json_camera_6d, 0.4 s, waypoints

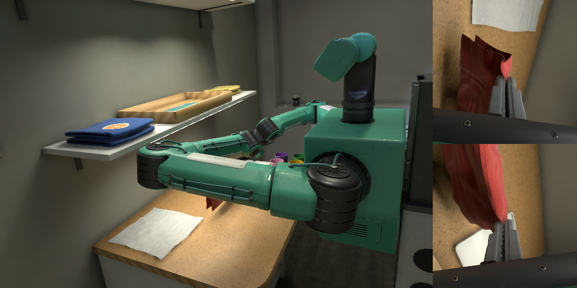R 88 74 1252, -54 63 55, -69 -71 14, 2. L -5 131 1099, -55 63 55, -69 -71 14, 2. Base. Camera 601, -10 -95 -30
{"right": {"position": [0.088, 0.074, 1.252], "rotation": [-0.482, 0.305, -0.822, -0.689, -0.712, 0.140], "gripper": 0.002}, "left": {"position": [-0.005, 0.131, 1.099], "rotation": [-0.475, 0.302, -0.827, -0.688, -0.713, 0.136], "gripper": 0.002}, "base": [0.000, 0.000, 0.000]}

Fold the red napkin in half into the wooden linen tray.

{"right": {"position": [0.116, 0.076, 1.234], "rotation": [-0.481, 0.305, -0.822, -0.690, -0.711, 0.140], "gripper": 0.000}, "left": {"position": [0.023, 0.133, 1.082], "rotation": [-0.474, 0.300, -0.828, -0.689, -0.712, 0.137], "gripper": 0.000}, "base": [0.000, 0.000, 0.000]}
